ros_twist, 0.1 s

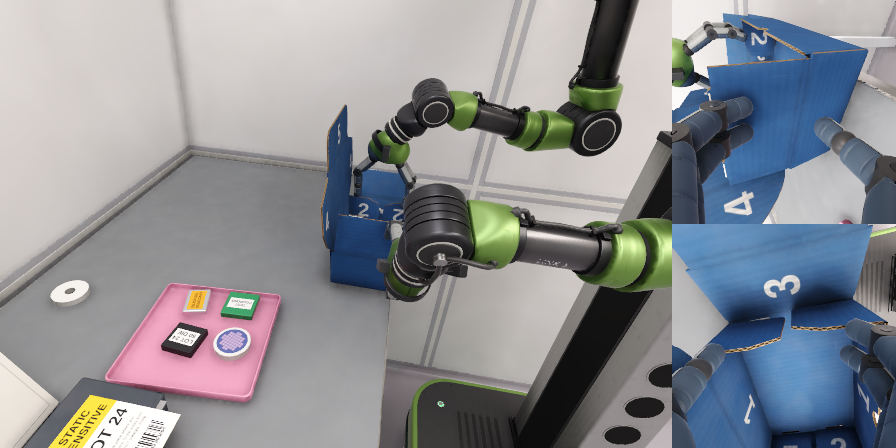R 419 -158 88, 2 0 -100, -99 12 -2, 93, tips 0 -57 145, 12 55 145, -12 53 147. L 385 108 114, 15 -88 -46, 0 46 -89, 48, tips 0 33 145, 12 -33 147, -12 -32 147. Base. Camera 412 665 512, 11 -84 -53, -98 -17 6

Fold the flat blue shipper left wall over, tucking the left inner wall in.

right_twist: {linear: {x: 0.000, y: 0.000, z: 0.000}, angular: {x: 0.00, y: 0.00, z: 0.00}}
right_gripper: {position: 0.090}
right_thumb: {thumb_x: 0.000, thumb_y: 0.000, thumb_z: 0.000}
right_index: {index_x: 0.000, index_y: 0.000, index_z: 0.000}
right_middle: {middle_x: 0.000, middle_y: 0.000, middle_z: 0.000}
left_twist: {linear: {x: 0.033, y: -0.077, z: -0.042}, angular: {x: 0.74, y: -0.06, z: 0.07}}
left_gripper: {position: 0.054}
left_thumb: {thumb_x: 0.000, thumb_y: 0.000, thumb_z: 0.000}
left_index: {index_x: 0.000, index_y: -0.014, index_z: -0.004}
left_middle: {middle_x: 0.000, middle_y: 0.000, middle_z: 0.000}
cmd_vel: {linear: {x: 0.000, y: 0.000}, angular: {z: 0.00}}
